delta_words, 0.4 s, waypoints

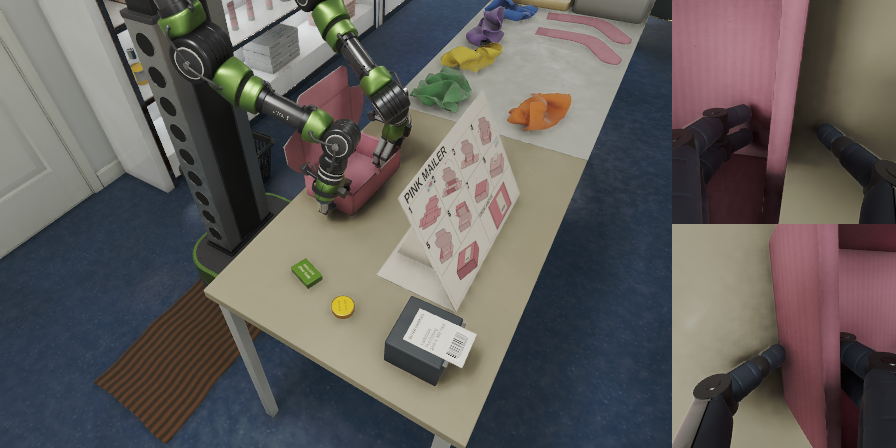R -47 813 836, 5 91 42, 55 -37 74, 18, tips 0 -7 145, 12 28 145, -12 30 146. L 107 817 1015, -15 99 4, 58 6 81, 56, tips 0 37 145, 12 -36 146, -12 -35 147. Base. Camera 1597, -4 73 68, 100 5 0

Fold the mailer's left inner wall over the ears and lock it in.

R right 2 down 4 away 2 tipnear 11 tipleft 8 close 18t500512496i500499501m500498500 L left 2 down 8 away 5 tipaway 2 close 1t500500500i500500500m500500502 B500500500
